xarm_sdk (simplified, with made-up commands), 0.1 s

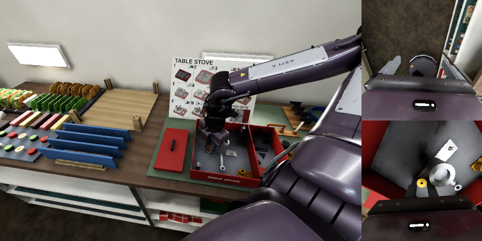R 345 -357 48, -1 0 -100, -100 1 1, 25. L 354 448 162, 0 0 -100, 71 -71 0, 110. Base. Head -36 43. Camera 120 -48 538, 59 -43 -68, -59 -81 0
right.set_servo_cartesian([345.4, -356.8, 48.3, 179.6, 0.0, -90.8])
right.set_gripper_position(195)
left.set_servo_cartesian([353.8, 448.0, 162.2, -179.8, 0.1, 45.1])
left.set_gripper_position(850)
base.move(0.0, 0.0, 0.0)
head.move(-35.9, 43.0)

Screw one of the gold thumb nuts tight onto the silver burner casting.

right.set_servo_cartesian([345.3, -356.7, 47.6, 179.4, -0.3, -116.2])
right.set_gripper_position(154)
left.set_servo_cartesian([354.0, 447.9, 162.1, -179.8, 0.2, 45.1])
